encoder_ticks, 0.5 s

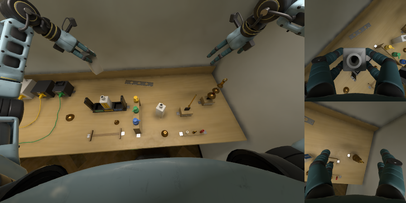R joints -43 113 54 102 -91 77 -74, 541 -378 406, 41 -12 -90, 22 -95 23, 112, tips 19 -66 131, 19 66 131, -19 66 131, -19 -66 131. L joints 67 45 -38 77 -103 93 -116, 615 281 380, 34 -36 -87, -73 -68 0, 44, tips 19 28 130, 19 -32 131, -19 -31 131, -19 29 131. Torso joints 826. Base. Camera 124 -5 692, 53 -4 -85, -7 -100 0
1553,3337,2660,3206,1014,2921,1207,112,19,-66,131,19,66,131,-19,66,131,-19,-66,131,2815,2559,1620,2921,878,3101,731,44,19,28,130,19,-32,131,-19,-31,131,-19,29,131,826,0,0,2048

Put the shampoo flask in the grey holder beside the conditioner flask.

1552,3338,2660,3205,1014,2920,1207,112,19,-66,131,19,66,131,-19,66,131,-19,-66,131,2710,2637,1591,3193,680,3062,1320,29,19,10,125,19,-1,121,-19,-1,121,-19,0,120,826,0,0,2048
